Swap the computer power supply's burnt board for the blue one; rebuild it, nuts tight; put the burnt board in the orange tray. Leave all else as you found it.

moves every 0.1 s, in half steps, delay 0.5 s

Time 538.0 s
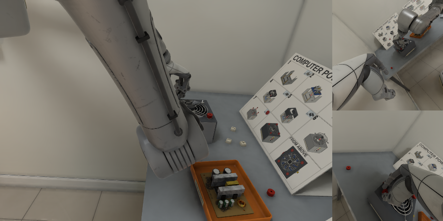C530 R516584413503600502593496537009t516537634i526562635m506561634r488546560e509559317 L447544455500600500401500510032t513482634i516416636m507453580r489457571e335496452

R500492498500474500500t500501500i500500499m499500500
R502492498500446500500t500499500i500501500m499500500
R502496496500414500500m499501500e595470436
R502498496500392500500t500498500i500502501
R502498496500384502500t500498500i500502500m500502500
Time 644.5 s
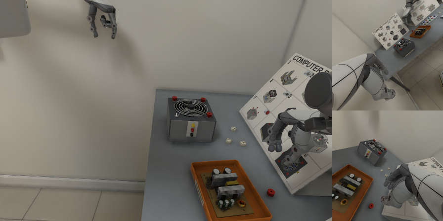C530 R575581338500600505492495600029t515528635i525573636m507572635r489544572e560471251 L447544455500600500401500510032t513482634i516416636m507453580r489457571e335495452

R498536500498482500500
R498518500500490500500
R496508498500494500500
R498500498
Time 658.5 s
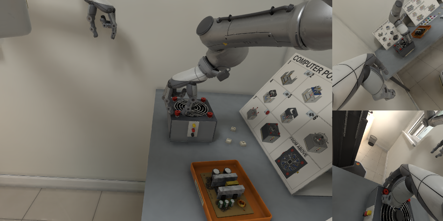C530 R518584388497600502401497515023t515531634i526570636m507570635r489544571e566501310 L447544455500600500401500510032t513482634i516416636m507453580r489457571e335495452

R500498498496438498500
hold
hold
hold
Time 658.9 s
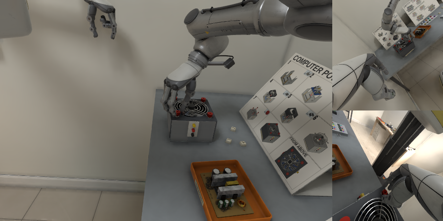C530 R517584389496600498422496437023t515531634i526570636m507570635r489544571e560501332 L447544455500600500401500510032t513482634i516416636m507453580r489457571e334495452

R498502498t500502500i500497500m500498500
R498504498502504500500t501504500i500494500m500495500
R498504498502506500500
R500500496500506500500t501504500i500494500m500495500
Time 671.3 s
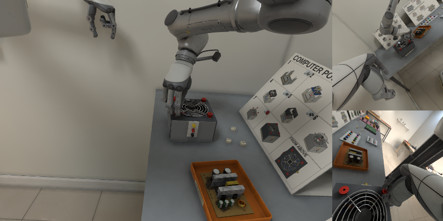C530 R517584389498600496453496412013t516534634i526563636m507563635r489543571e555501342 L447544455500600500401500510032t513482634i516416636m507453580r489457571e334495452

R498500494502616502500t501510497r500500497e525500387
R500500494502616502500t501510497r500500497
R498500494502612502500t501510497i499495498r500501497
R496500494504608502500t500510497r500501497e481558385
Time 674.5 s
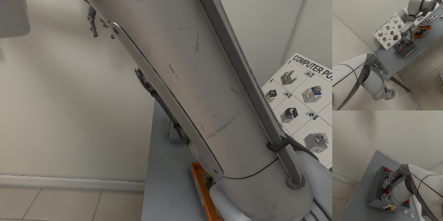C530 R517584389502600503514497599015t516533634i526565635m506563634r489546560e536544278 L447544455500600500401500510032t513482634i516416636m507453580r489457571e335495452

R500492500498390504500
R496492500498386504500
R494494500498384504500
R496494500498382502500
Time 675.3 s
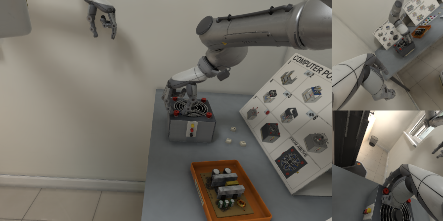C530 R518584388497600501401497513024t515531634i526570635m506570635r489543571e566501310 L447544455500600500401500510032t513482634i516416636m507453580r489457571e335495452

R500498498496442498500
hold
hold
hold
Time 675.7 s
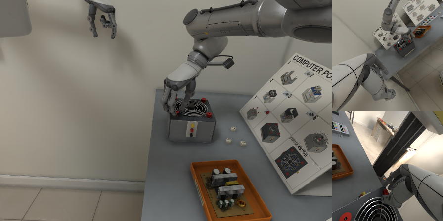C530 R517584389496600498424496435024t515531634i526570635m506570635r489543571e559502332 L447544455500600500401500510032t513482634i516416636m507453580r489457571e334495452

R498502498500502500500t500503500i499497500m500498500
R496504500502504500500t501505500i499495500m500496500
R496502500502506500500m501496500
R498500498500506500500t501504500i500495500m501496500
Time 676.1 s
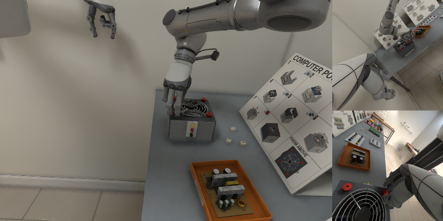C530 R517584389498600496460495408024t515531634i526570635m506570635r489543571e555501343 L447544455500600500401500510032t513482634i516416636m507453580r489457571e334495452

R500500496500508500500t501504500i500495500m500495500
R500500496500516500500t501505500i500495500m500495500
R502500496500536500500t501505500i500500499
R502502496500560500500t500503499i500498499m500500499
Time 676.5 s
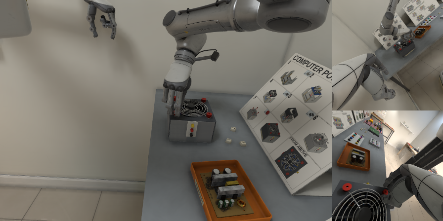C530 R517584389498600496459495409020t516533634i525568635m506568635r489543571e555501343 L447544455500600500401500510032t513482634i516416636m507453580r489457571e334495452

R502502496500586500500t501507498i499496499m500498499r500500499e526506439
R502502494500604502500t501511496i499493498m499496498r500500497
R502502494502614502500t501510497m500497499
R500502494502616502500t501508497i499495498r500500497e530504389
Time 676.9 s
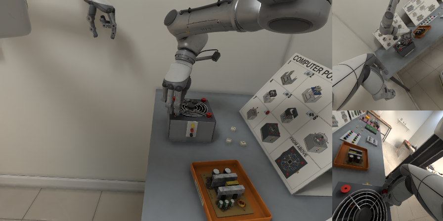C530 R516584389498600496453496412012t516535635i526564636m507563635r489543571e555501342 L447544455500600500401500510032t513482634i516416636m507453580r489457571e334495452

R500500494502616502500t501509497r500500497
R502500494502616500500t501510497i499495499r500500497
R500500494502612500500t501511497m500497499r500500497
R498500496504608502500t501511497i498493498r500501497e481558385
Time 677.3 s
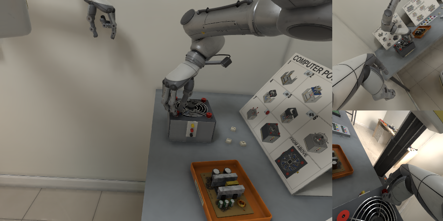C530 R517584389497600497413496451010t516536634i526563636m507561635r489543570e560502330 L447544455500600500401500510032t513482634i516416636m507453580r489457571e334495452

R496500496504606502500t501510497r500501497e451608380
R496500496504608502500t501511497
R494502498504612500500t501511497r500501498
R496502498504616498500t501511497
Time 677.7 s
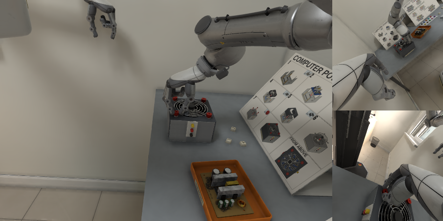C530 R517584389498600500405498531010t516537634i526563635m507562635r489543566e566502307 L447544455500600500401500510032t513482634i516416636m507453580r489457571e334495451

R496500498504618496500t501512497i499494498r500501499
R498500498502618496500t501512497r500502499
R498500500500618498500t501512497
R498500500500616498500t501511497
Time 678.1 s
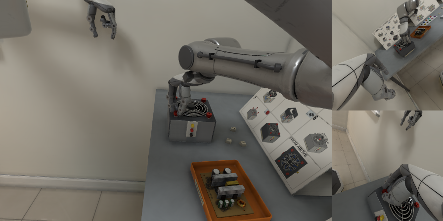C530 R517584389497600502462497592009t516536634i525563636m507561635r489544562e552527281 L447544455500600500401500510032t513482634i516416636m507453580r489457571e334495452

R498500500500602496500t501512496
R498500500498580496500t501512496m499498499e409538570
R500500498498550498500t501512496
Rt501512497
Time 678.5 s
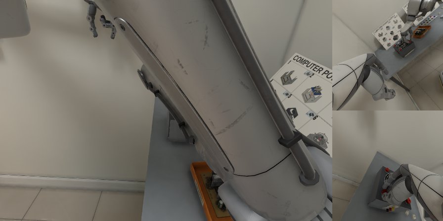C530 R517584389500600504533496594009t516536634i526562635m507561635r489546561e530549279 L447544455500600500401500510032t513482634i516416636m507453580r489457571e335495452

Rt501511497m500498499
Rt500511497
R502500498500500498500t500510497i499495498
R500498498500490498500t500505499i500498499m500499500
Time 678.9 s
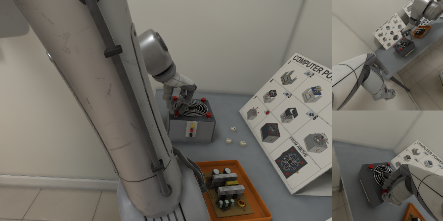C530 R517584389503600503587496550009t516536634i526562635m507561635r489547560e504564292 L447544455500600500401500510032t513482634i516416636m507453580r489457571e335496452

R502494498500474500500t500499500i500501500m500501500
R502494498500442500500
R502496498500410500500t500499500i500501500m500501500e609450430
R502498496502390500500i500502500m500502500
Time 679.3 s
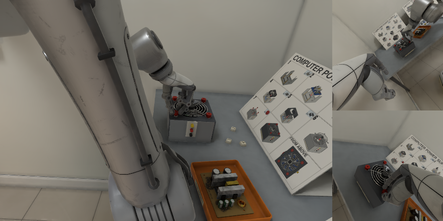C530 R517584389503600502591496542009t516536634i526562635m506560634r489547560e501564295 L447544455500600500401500510032t513482634i516416636m507453580r489457571e335496452

R502498496502384502500t500498500i500503500m500503500
R500498496502384504500t499495499i500507500m500507500r500499502
R500496498500384504500t499494499r500498505
R500496498500384504500t500497500i500504500m500505501r500497507
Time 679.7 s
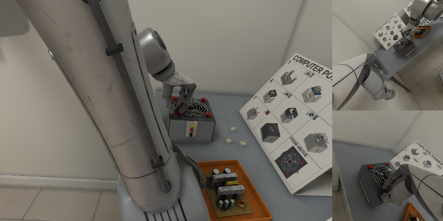C530 R517584389504600502580496560011t516535635i526563635m506561634r489547560e507562290 L447544455500600500401500510032t513482634i516416636m507453580r489457571e335496452

R502496498500384504500t500501500r500498507
R504496498500388506500r500499506
R506494498500394506500m500501500
R504492498500394504500e534420611
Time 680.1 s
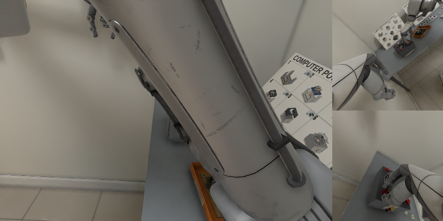C530 R516584389502600503512497599017t516533634i526566635m506564634r489547561e536544278 L447544455500600500401500510032t513482634i516416636m507453580r489457571e335495452

R500492500498390504500
R496492500498386504500
R496492500498384502500
R496496500498382502500
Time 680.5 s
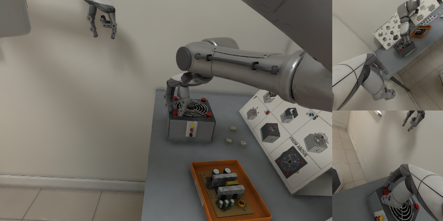C530 R516585389499600502435498576023t515531634i526570635m506569635r489544569e562513290 L447544455500600500401500510032t513482634i516416636m507453580r489457571e335495452

R496496500496382500500e463496625
R496498500496384498500
R498498500498384498500
R498498498498408498500e465490577
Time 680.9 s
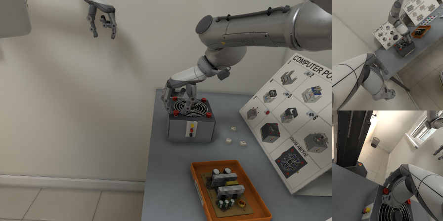C530 R517584389496600501400496499023t515531634i526570635m506570635r489544571e564502317 L447544455500600500401500510032t513482634i516416636m507453580r489457571e335495452

R498496498498452498500
R500498496498486498500
hold
hold
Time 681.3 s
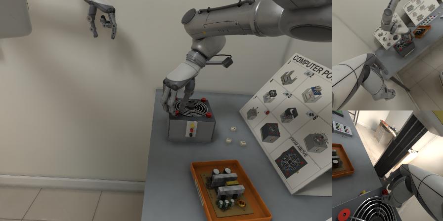C530 R517584389496600498427496432023t515531634i526570635m506570635r489544571e559502334 L447544455500600500401500510032t513482634i516416636m507453580r489457571e334495452

hold
R498502498500502500500i500499500m500499500
R498504498500504500500t501504500i500495500m500496500
R500502498500506500500
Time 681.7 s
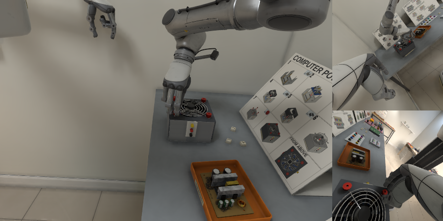C530 R517584389498600496460496408023t515531634i526570635m506570635r489544571e555500343 L447544455500600500401500510032t513482634i516416636m507453580r489457571e334495452

R500500498500506500500i500495500m501495500
R500500496500510500500t501504500i500495500m501495500
R500500496500516500500i500495500m500495500
R500500496500536500500t501504500
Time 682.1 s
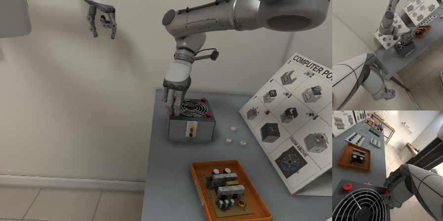C530 R517584389498600496460496408023t515531634i526570635m506570635r489544571e555500343 L447544455500600500401500510032t513482634i516416636m507453580r489457571e334495452

R500500496500560500500t501505500i500500499m499500500
R502502496500586500500t500504499i499498499m500498499
R502502496502604500500t501508497i499496498m500496498r500500498e534508413
R502502494502612502500t501507497i499495499m500496498r500500497
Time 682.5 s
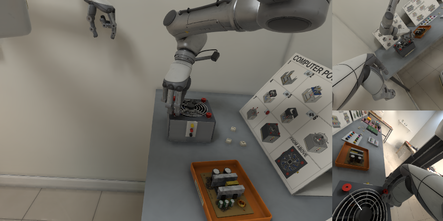C530 R517584389498600496455496411014t516534634i526564635m507564635r489544571e555501343 L447544455500600500401500510032t513482634i516416636m507453580r489457571e334495452

R502498496502616502500t501510497r500500497
R502498494502618502500t501512497i499494499m500497499r500500497e525500387
R502500492502618500500t502514496i498493498m500497499r500500497
R500500492502614500500t502515496i498491497r500500497
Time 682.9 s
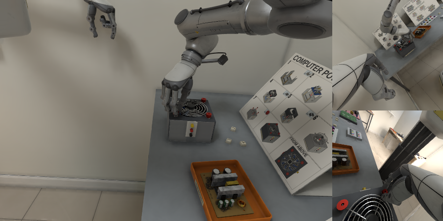C530 R517584389498600497418496443012t516535635i526563635m507563635r489544571e560503329 L447544455500600500401500510032t513482634i516416636m507453580r489457571e334495452

R496498492504608502500t501514496i498491497m500498499r500501497e481558385
R492496494504606502500t500509498r500501497e451606382
R494498496504608502500t500504499m500499500r500501497e420638391
R496498500504612500500t498491503i501504502m500504503r500500499
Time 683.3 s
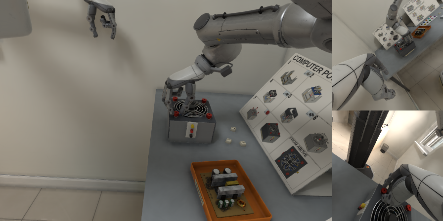C530 R517585390497600500401497510014t515532635i527565636m506559634r489544568e565503313 L447544455500600500401500510032t513482634i516416636m507453580r489457571e334495452

R498500500504616498500t499495503r500499509
R498500498504618498500t499496502i500501501m500502501r500499509
R496500496502618496500t499498501i500501500m500501500r500499507
R494500496500600496500r500500502
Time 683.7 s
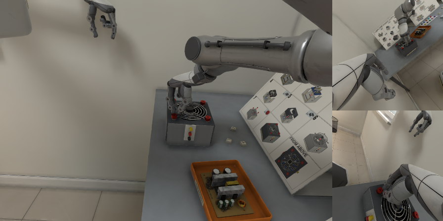C530 R517585389498600501437498578000t518545632i525557634m507557633r489545564e562513290 L447544455500600500401500510032t513482634i516416636m507453580r489457571e334495452

R494498498500556498500t500498501i500501500
hold
Rt499497501
R502500496500500500500
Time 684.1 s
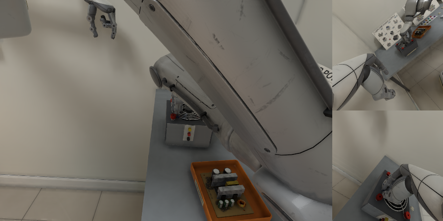C530 R517584390499600504512497599003t517541634i526560636m507560635r489543569e538543278 L447544455500600500401500510032t513482634i516416636m507453580r489457571e335495452

R500494496
R500488496
R498482498
R500476498
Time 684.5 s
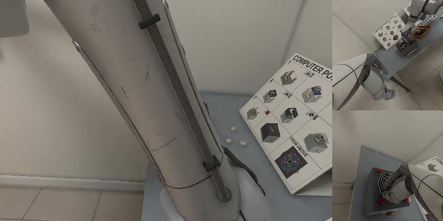C530 R516584389501600504555496584003t517541634i526561635m507560635r489543571e520556282 L447544455500600500401500510032t513482634i516416636m507453580r489457571e335496452

R500478498t500501500
hold
hold
R500498498500498500500
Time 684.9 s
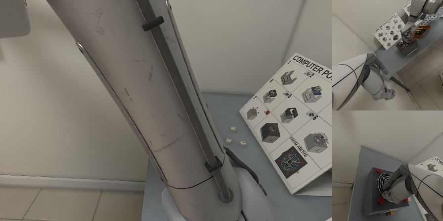C530 R517583389501600503555496584005t517540635i525561635m507560635r489543571e520556282 L447544455500600500401500510032t513482634i516416636m507453580r489457571e335496452

R500498498500484500500t500497500i500503500m500504500
R500496498500470500500t499493500i500507500m500507500
R502496496502462500500t498490499i500510500m500510500
R502498496502460500500
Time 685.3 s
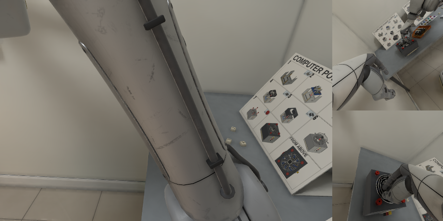C530 R517580389501600503555496584005t517540635i525561635m507560635r489543571e521556283 L447544455500600500401500510032t513482634i516416636m507453580r489457571e335496452

R502498496500460502500
R500498498500460502500
R500498498502460502500e556450490
R500496496502460500500
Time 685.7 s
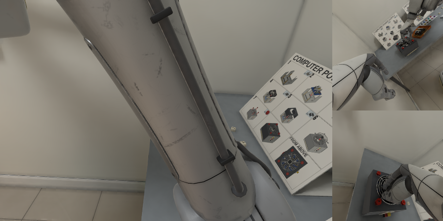C530 R516580389501600503545497589010t516538635i525563635m507564635r489543571e524553282 L447544455500600500401500510032t513482634i516416636m507453580r489457571e335496452

R502496496500460500500
R502496496500460502500
R502498498500460502500
R500498498500460502500
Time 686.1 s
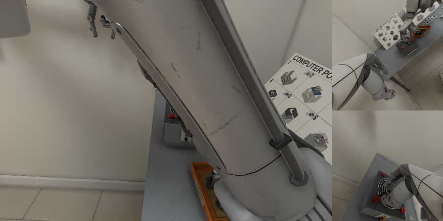C530 R517580389500600503518497598025t515530634i525571635m507571635r489543571e534546279 L447544455500600500401500510032t513482634i516416636m507453580r489457571e335496452

R500498498500460502500
R502496496500460502500
R502496496502460502500
R500496498502460502500
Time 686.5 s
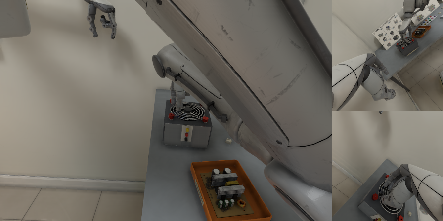C530 R517579389500600504490496599025t515530634i525571635m507571635r489543571e545535278 L447544455500600500401500510032t513482634i516416636m507453580r489457571e335496452

R500496498500462500500
R500496498500462500500
R502498498500460502500
R500498498500460502500
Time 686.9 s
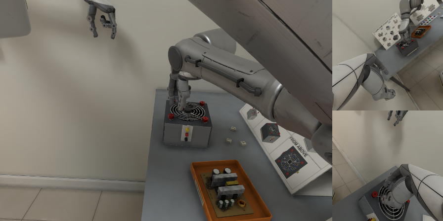C530 R517579389498600503462497592025t515530634i525571635m507571635r489543571e554524281 L447544455500600500401500510032t513482634i516416636m507453580r489457571e335495452

R500496498498460500500
R500496498498460500500
R500496500500460500500
R500496500500460502500
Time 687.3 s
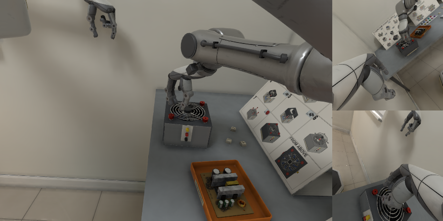C530 R517579389498600503438496578025t515530634i525571635m507571635r489543571e561514287 L447544455500600500401500510032t513482634i516416636m507453580r489457571e335495452

R500496498500460500500
R500496498498460500500
R498498498498460500500
R500496500498460500500
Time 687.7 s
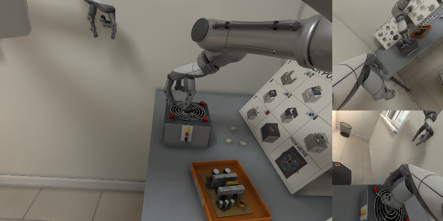C530 R517579389497600502418496557025t515530634i525571635m507571635r489543571e565506295 L447544455500600500401500510032t513482634i516416636m507453580r489457571e335495452

R500498498500460500500
R500496498500460500500
R498498498498460500500
R500498498498462500500
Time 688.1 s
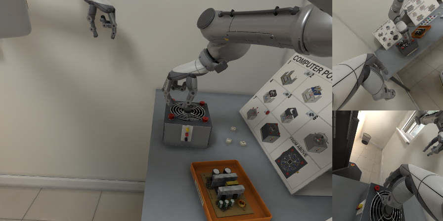C530 R517578389496600501405496531025t515530634i525571635m507571635r489543571e565504303 L447544455500600500401500510032t513482634i516416636m507453580r489457571e335495452

R500498498500462500500
R500496498500460498500
R500498498500460498500
R500498498498460500500
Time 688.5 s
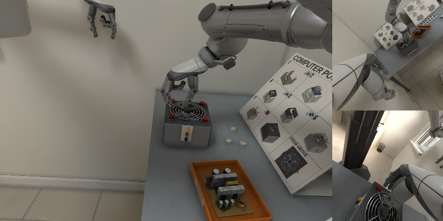C530 R517578389495600500400495502025t515530634i525571635m507571635r489543571e565504311 L447544455500600500401500510032t513482634i516416636m507453580r489457571e334495452

R500498498498460500500
R498496500500462500500
R500498498500462498500e488492542
R498498496500460498500
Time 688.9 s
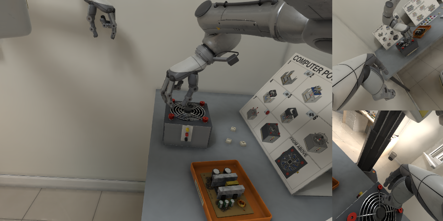C530 R517578389496600499403495474025t515530634i525571635m507571635r489543571e563504319 L447544455500600500401500510032t513482634i516416636m507453580r489457571e334495452

R500498498500460500500
R500496498500460500500
R500496498498462498500
R498498498500462498500
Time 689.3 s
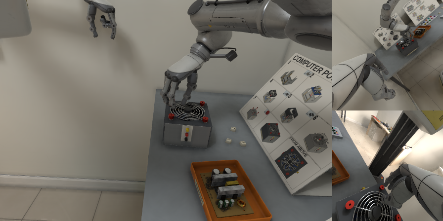C530 R517578389496600498415495448025t515530634i525571635m507571635r489543571e561504327 L447544455500600500401500510032t513482634i516416636m507453580r489457571e334495452

R500498496500460500500
R500498496500460500500e487492533
R500498498500464498500e491478534
R500498498500470498500e493470536
